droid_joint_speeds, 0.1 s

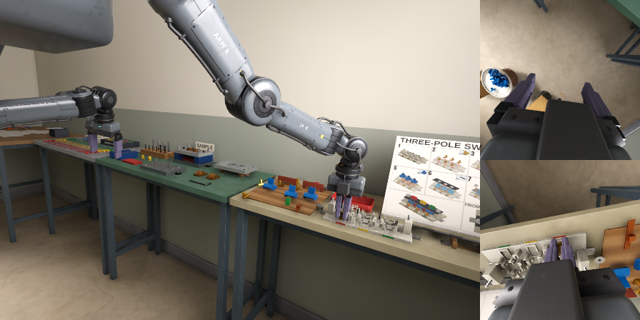R joints 40 8 26 37 29 -72 127, 586 -468 30, 6 0 -100, 0 100 0, 10. L joints -23 15 3 129 14 -101 12, 314 358 140, 10 20 -97, 38 -91 -15, 94. Torso joints 571. Base. Camera -191 -591 334, 82 53 -21, 55 -83 5

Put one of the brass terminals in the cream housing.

[0.21, 0.11, -0.08, -0.41, -0.04, 0.03, 0.10, 1.00, 0.01, 0.00, -0.01, -0.01, 0.00, 0.00, 0.01, 0.00, 0.001, 0.000, 0.000, 0.00]
